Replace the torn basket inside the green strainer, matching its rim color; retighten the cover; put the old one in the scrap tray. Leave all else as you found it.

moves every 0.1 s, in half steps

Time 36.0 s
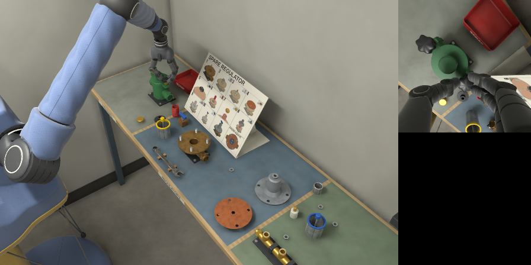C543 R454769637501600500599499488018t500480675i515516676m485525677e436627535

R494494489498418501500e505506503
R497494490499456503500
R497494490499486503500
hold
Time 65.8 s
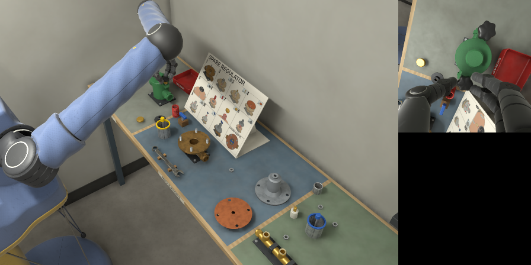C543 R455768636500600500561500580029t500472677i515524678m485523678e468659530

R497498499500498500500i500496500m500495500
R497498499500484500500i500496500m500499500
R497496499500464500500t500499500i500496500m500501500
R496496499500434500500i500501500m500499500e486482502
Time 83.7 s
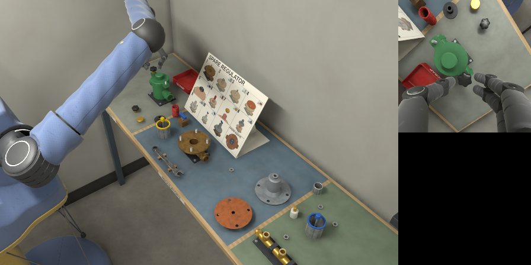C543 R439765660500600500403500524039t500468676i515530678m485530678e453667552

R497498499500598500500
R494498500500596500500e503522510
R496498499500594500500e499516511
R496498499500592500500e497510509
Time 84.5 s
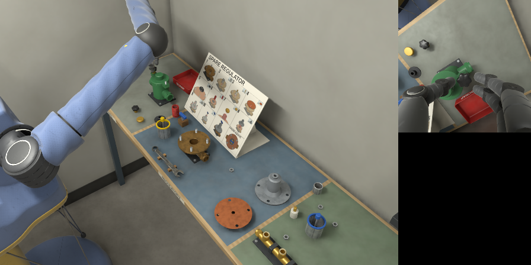C543 R439766660500600500510500600039t500468676i515530678m485530678e455671553

R497502499500584500500e491492505
R497508499500572500500e484478503
R496506501500544500500e486482502
R496500501500516500500
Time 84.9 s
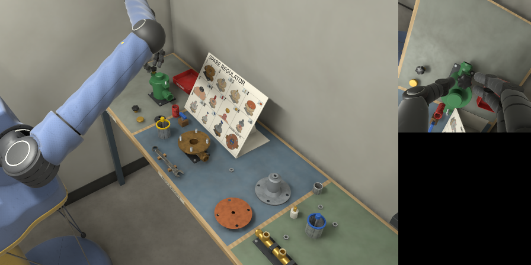C543 R439767660500600500557500582039t500468676i515530678m485530678e452667552

hold
R497498499
Rt500502500i500498500m500497500
R496502499t500505500i500496500m500495500e497502503
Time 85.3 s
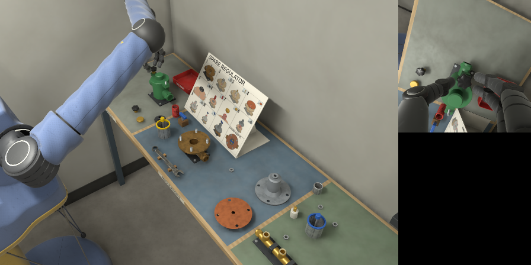C543 R439767660500600500558500581038t500469676i515530678m485530678e452667552

R496508499m500495500e495500504
R496508499t500505500i500496500m500495500e495500504
R498504501t500505500i500496500m500495500
Rt500501500i500496500m500495500
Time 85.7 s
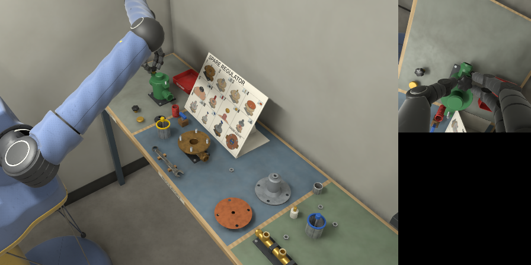C543 R438769660500600500558501581028t500474677i515525678m485524678e452666552

Rt500499500i500496501m500500499
R498498501502488499500i500496501m500501500
R497498499502472499500i500496501
R497496499500442500500i500494500
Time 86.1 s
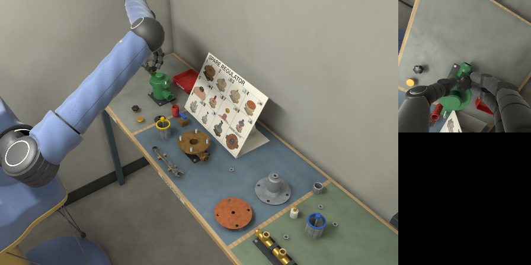C543 R439769660500600500550500587028t500472677i515521679m485524678e452665552

R497496499500414500500t500506498i500495498m500496499e478476505
R497496499500400500500t500522492i500484493m500483494
R499496498500398500500t500536482i500474487m500472488
R501496502500398500500t500541478i500470485m500469486e472470505
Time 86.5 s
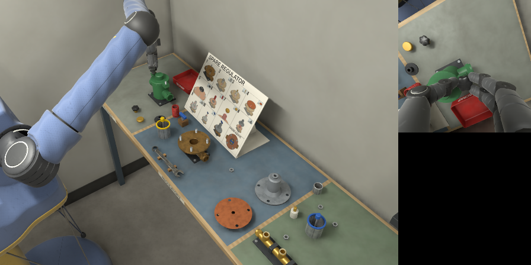C543 R438769660500600500482500598021t500475676i515516677m485521677e448659552

R501494502500396500500m500470486
R501494504502396499500t500540478m500469486
R501494504502398499500e466466505
R501494504502398499500
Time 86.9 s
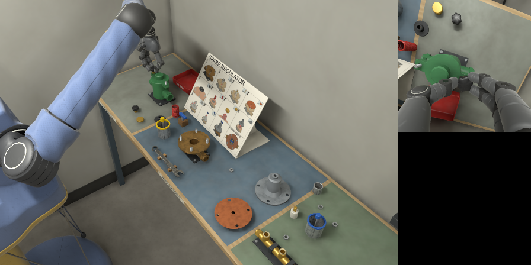C543 R438769659499600500418500558019t500476675i515516677m485520677e442651551

R502494506502396499500
R500494506500396500500e458470507
R500492506501398497500
R498492507501398497500
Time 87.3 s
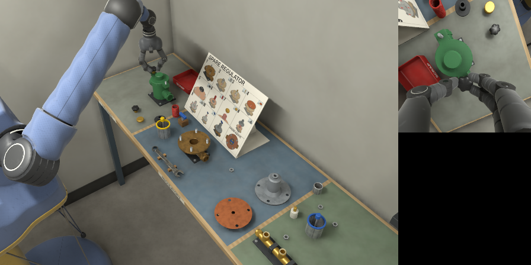C543 R439769660500600500401500484019t500476675i515516677m485521677e433643552

R497494505502398499500
R497492505502396499500e452474509
R496492506502396499500e449476510
R495492504502400499500e457482511
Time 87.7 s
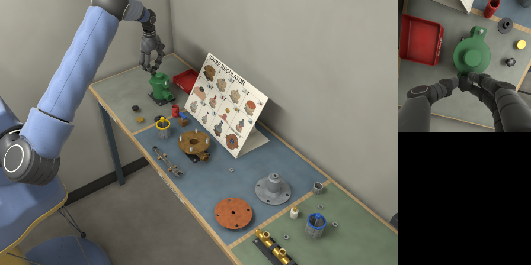C543 R439769660500600499441499419019t500476675i515516677m485521677e424637553

R495492504502404499500e477492507
R495492504502406499500e492502507
R494492502502406499500e499506504
R494492502502406499500e501506504
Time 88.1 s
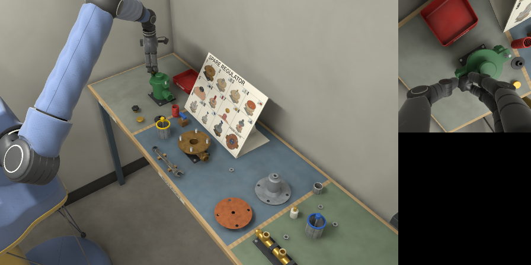C543 R439769660500600500509500400019t500476675i515516677m485521677e420635553

R494492500500406500500e504506505
R494492500500406500500e504506505
R494492500501406502500e503506503
R493492498501406502500t500539479m500468485e503506503
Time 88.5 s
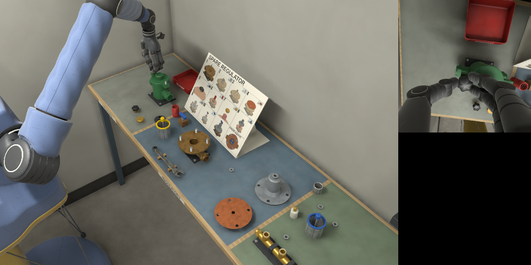C543 R439769661500600499572499430019t500476675i515516677m485521677e420635553

R495492497501406502500e505506503
R495492497501406502500e505508503
R495492497500406500500e505508503
R497492497500408500500e505508503
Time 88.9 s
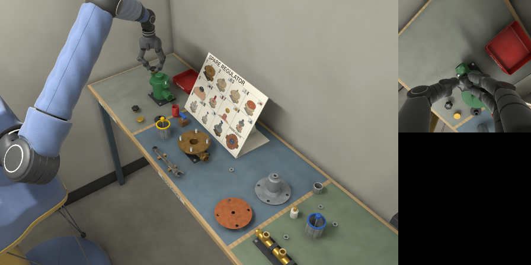C543 R438769661500600500600500494019t500476675i515516677m485521677e420634553

R497492497501432502500e505506503
R499492496501470502500e505508503
Re506508504
R499492496500500500500
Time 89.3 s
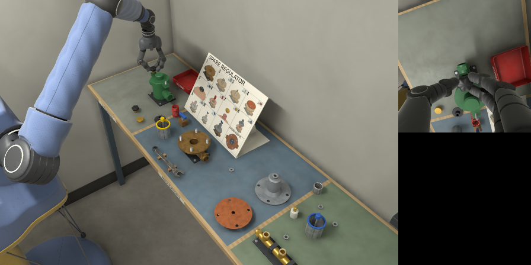C543 R438769660500600500597500525019t500476675i515516677m485521677e420634553

Rt500537480i500473487m500469485
Rt500519493i500486495m500484495
Rt500499500i500499500m500500501e514514504
R499490498t500498500i500501500m500501500
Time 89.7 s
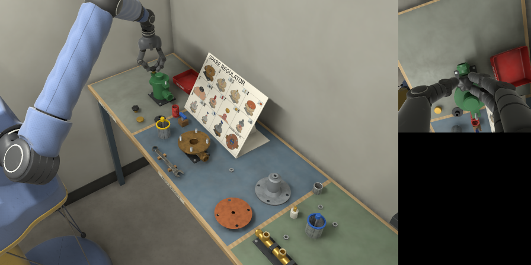C543 R438769660501600500597499525021t500475676i515517678m485522678e421634552

R499488498t500498499i500502499m500502499
R497486499500516500500t500498499i500503499m500503499
R497484499500536500500t500494500i500511500m500508500
R498486501500564500500i500513501
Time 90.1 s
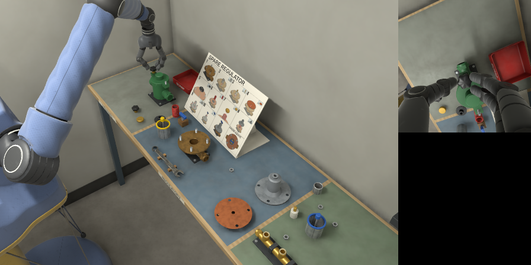C543 R438766660500600500599500513030t500471675i515521677m485525677e423634551

R498492501500590500500t500497501i500510501
R498496501500604500500i500504500
R498498501500606500500
R498496501500608500500
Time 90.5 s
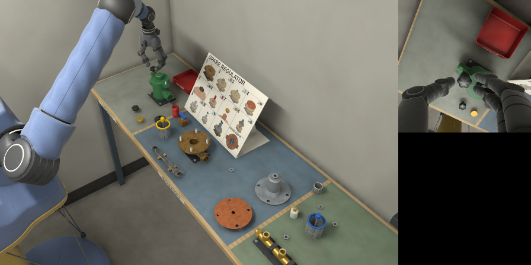C543 R439765660500600501582500443040t500468676i515531678m485530678e432640551

R496498499498608501500
R496498501498606501500
R496500501499606498500
R497498499499606498500
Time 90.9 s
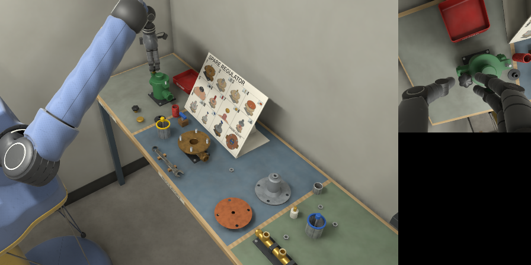C543 R439766660500600500515500401040t500468676i515531678m485530678e440649551

R498496501500608500500
R496498501500606500500
R497500499498604501500e518540511
R496498499497602499500
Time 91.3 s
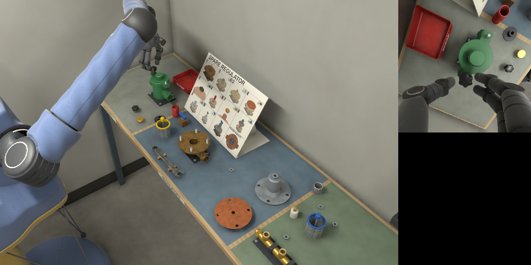C543 R439765660499600500439500421040t500468676i515531678m485530678e447657551

R496498499499602498500
R496498499500602500500
R497500499500602500500
R498498501500602500500e510532512
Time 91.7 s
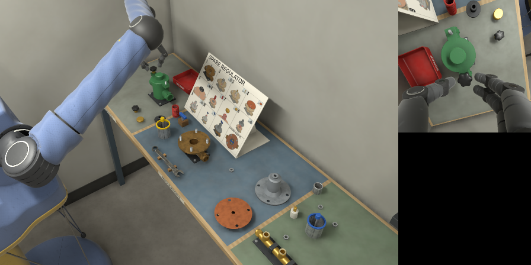C543 R439765660500600500401500485040t500468676i515531678m485530678e452665552

R496498501500598500500
R496496499500596500500
R497500497497596499500
R497498499498596501500e499520511
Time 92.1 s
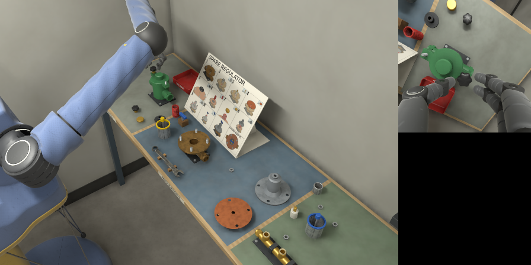C543 R439765660500600500417500556040t500468676i515531678m485530678e454670553

R496498499500594500500e498510507
R496496499499592498500e496506506
R496498499500592500500e496506508
R496498499500594500500e497504505
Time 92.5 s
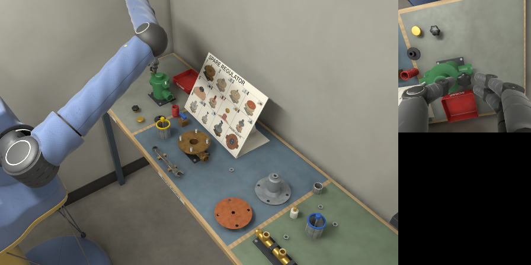C543 R439765660500600500473500596040t500468676i515531678m485530678e454671553

R497498499500594500500e497504505
R498498501500594500500e497506505
R496498501500592500500e496504506
R496502499499582498500e490492503
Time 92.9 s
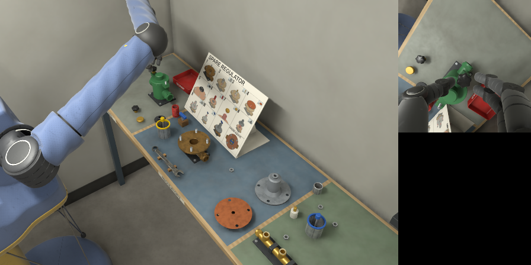C543 R439766660499600500542500591040t500468676i515531678m485530678e454671553

R496508499499568498500e484480503
R496506499502542499500e488482502
hold
R499498498500502500500
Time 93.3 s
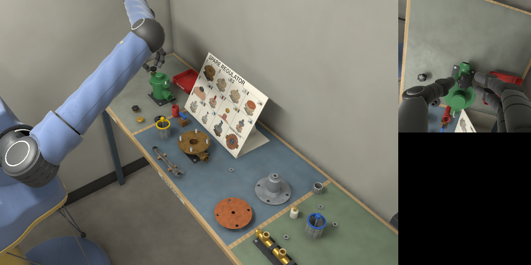C543 R438767660500600500569500572040t500468676i515531678m485530678e452666552

hold
Rt500503500i500497500m500497500
R496502501t500504500i500496500m500495500e496502506
R496506501t500504500i500496500e494500506
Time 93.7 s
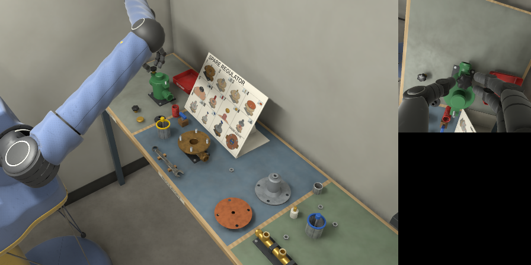C543 R439768660500600500569500572036t500470676i515529678m485528678e452666552

R496506499t500504500i500496500m500495500e496502506
R497504499t500499500i500496500m500496500e499508504
Ri500496500m500496500e499508504
R498498501500498500500i500496500m500495500
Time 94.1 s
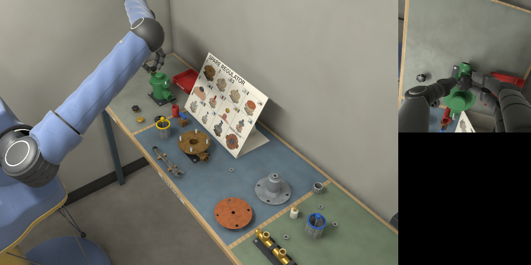C543 R439769660500600500569500572030t500471676i515524678m485523678e452666552

R498496501500486500500i500496500
R497496499500470500500i500496500m500500501
R497496499500440500500i500496500m500501500e488484502
R496496499500414500500t500505499i500496499m500495499
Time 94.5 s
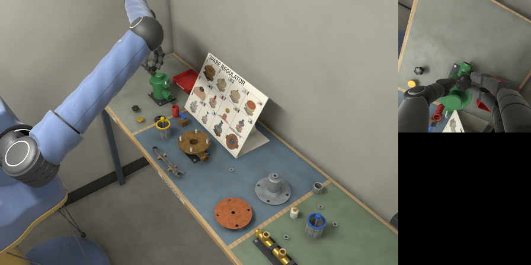C543 R439769660500600500549500587029t500470676i515521678m485522679e451664552

R496496499500400500500t500522492i500484494m500482493e477470501
R497498499500396500500t500536483i500475488m500471487
R500496500500394500500t500539479i500472486m500468484e473470502
R500496500500394500500t500540479i500473487m500467484
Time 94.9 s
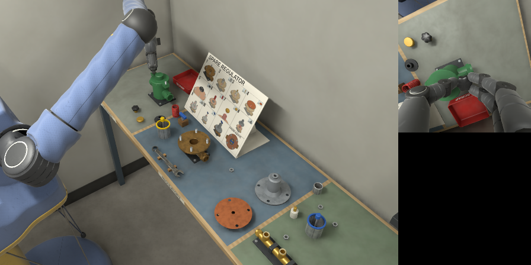C543 R438769660500600500474500597020t500475675i515515676m485519677e446656552

R503496501500394500500e467468502
R503494501500394500500
R501494504502394499500t500538480e464468505
R501494504502394499500
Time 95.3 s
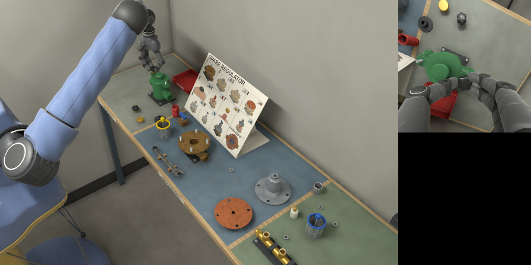C543 R438769660500600500413500549020t500475675i515516676m485519677e439648551

R501494504500394500500e458470507
R502494506500394500500
R500494506502394499500
R500494506502394499500e452472509
